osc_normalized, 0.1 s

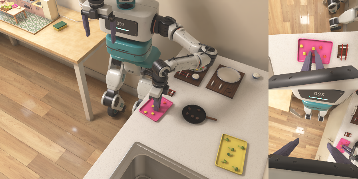R 373 4 278, 0 0 -100, 0 100 0, 128. L 469 345 18, 0 0 -100, -100 3 0, 13. Base. Camera 1239 559 991, -63 -27 -73, -40 92 0

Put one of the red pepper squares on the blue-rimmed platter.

[0.000, 0.000, 0.000, 0.000, 0.000, 0.000, -1.00, -0.011, 0.009, 0.025, 0.000, 0.000, 0.000, 0.83, 0.000, 0.000, 0.000]
